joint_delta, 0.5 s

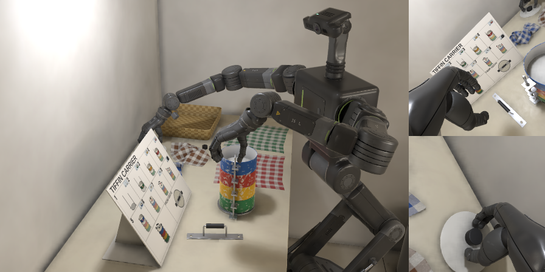R joints 69 62 -83 61 95 -36 -12, 569 -509 29, 0 0 -100, 100 9 0, 49, tips 15 15 124, 24 79 126, 6 79 125, -10 40 66, -22 39 59. L joints 111 56 -92 112 93 -64 21, 458 164 303, 0 0 -100, -78 62 0, 45, tips 15 -17 124, 21 -77 125, 4 -77 125, -13 -77 121, -28 -79 109. Torso joints 300. Base. Camera 901 1257 954, -28 -85 -44, -95 31 0

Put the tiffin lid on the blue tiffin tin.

R500500500500500500500484t500508500i500490500m500491500r500500500l500500500 L500500500500500500500501t500501500i500500500m500500500r500500500l499500500 B500500500
